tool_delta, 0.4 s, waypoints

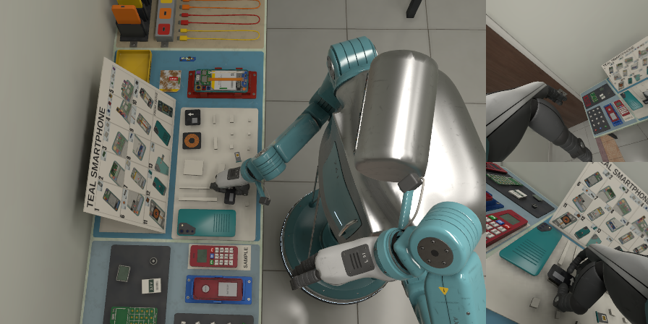R -88 1450 391, -1 99 -12, -99 0 14, 14, tips 17 26 107, 17 67 108, 6 45 65. L 111 813 99, 0 100 0, 97 0 24, 96, tips 15 12 123, 21 -106 124, 4 -106 125. Base. Camera 2296, -3 95 32, 100 4 0

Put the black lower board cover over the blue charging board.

R351506453500501497486t500504499i501495498m500500500 L500500500
